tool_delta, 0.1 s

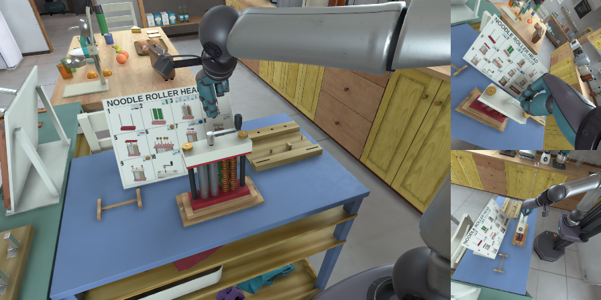R -40 315 553, 9 99 5, -33 -2 94, 0, tips 15 44 124, 23 50 125, 7 50 125, -10 43 56, -22 42 51. Base. Camera 645, -2 61 79, 100 3 0

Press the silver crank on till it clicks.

R498459474500500500501t503518492i498491496m499492495r500500500l500500500 B500500500
